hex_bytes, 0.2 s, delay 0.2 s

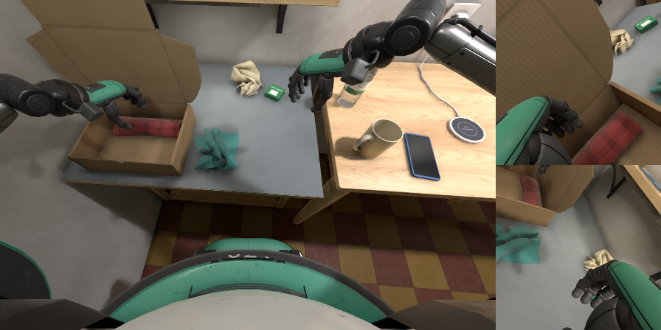R 139 336 342, 1 100 -1, -73 1 68, 40, tips 15 20 124, 21 74 126, 4 74 126, -13 75 122, -27 77 110. L -317 405 364, 5 99 13, -34 14 -93, 58, tips 15 -10 124, 21 -83 125, 4 -84 125, -12 -84 121, -28 -86 109. Base. Head 0 55. Camera 541, 0 89 45, 100 0 0

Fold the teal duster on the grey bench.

8889208B380A7F9720959800800800800800800800800800800800800800800800800800800800800800648800800800800800800800800800800800800800800800800800800800800
